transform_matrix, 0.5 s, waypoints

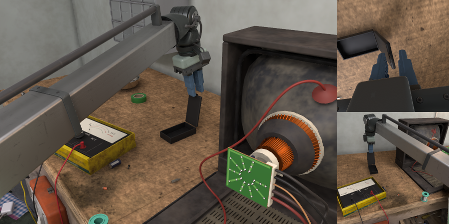R 498 -1099 135, 0 -19 -98, -2 -98 19, 22. Camera -160 -525 479, 73 -52 -43, -59 -80 -4
matrix: 1.000 -0.019 0.000 0.498 -0.019 -0.982 -0.186 -1.099 0.004 0.186 -0.982 0.135; gripper: 0.022

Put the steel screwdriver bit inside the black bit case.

matrix: 0.878 -0.477 -0.042 0.459 -0.477 -0.865 -0.156 -1.044 0.038 0.157 -0.987 0.148
